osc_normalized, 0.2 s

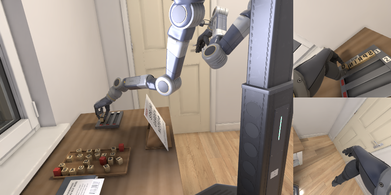R 422 -165 335, 0 0 -100, 100 0 0, 96, tips 15 -12 123, 21 106 124, 4 106 125, -13 107 122, -28 104 102. L 535 493 52, 7 13 -99, -47 -87 -15, 6, tips 15 -32 124, 15 -62 125, 7 -45 63, -10 -43 56, -22 -41 51. Base. Camera -587 724 550, 85 -40 -34, -46 -88 -10

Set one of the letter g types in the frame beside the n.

[0.000, 0.000, 0.000, 0.000, 0.000, 0.000, -1.00, 0.000, 0.000, 0.000, 0.000, 0.000, 0.000, 0.000, 0.000, 0.000, 0.000, 0.000, 0.000, 0.000, 0.000, 0.000, 0.008, -0.003, -0.027, 0.000, 0.000, 0.000, 1.00, 0.000, 0.000, 0.000, 0.000, 0.000, 0.000, 0.000, 0.000, 0.000, 0.000, 0.000, 0.000, 0.000, 0.000, 0.000, 0.000, 0.000, 0.000]
